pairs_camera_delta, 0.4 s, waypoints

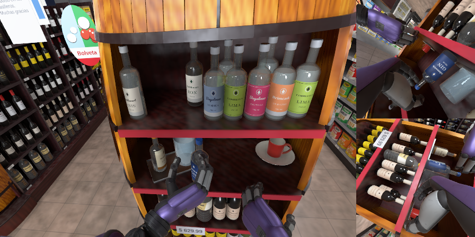R 390 371 757, 69 -8 72, -69 -35 63, 106, tips 26 16 218, 37 148 220, 7 147 219, -22 149 213, -48 152 191. L 39 181 760, 1 -73 68, -100 5 7, 54, tips 26 -42 217, 37 -122 219, 7 -122 219, -22 -123 213, -48 -126 191. Camera 779, -8 -84 -54

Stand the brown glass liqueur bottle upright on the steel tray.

R: position x=+0 y=+0 z=+0 rotation rx=+0.0 ry=-0.1 rz=+0.0 thumb thumb_x=+0 thumb_y=+0 thumb_z=+0 index index_x=+0 index_y=+0 index_z=+0 middle middle_x=+0 middle_y=+0 middle_z=+0 ring ring_x=+0 ring_y=+0 ring_z=+0 little little_x=+0 little_y=+0 little_z=+0 | L: position x=+50 y=-4 z=+2 rotation rx=+0.2 ry=+1.1 rz=+0.7 grip=-1 thumb thumb_x=+0 thumb_y=+0 thumb_z=+0 index index_x=+0 index_y=+0 index_z=+0 middle middle_x=+0 middle_y=+0 middle_z=+0 ring ring_x=+0 ring_y=+1 ring_z=+0 little little_x=+0 little_y=+0 little_z=+0
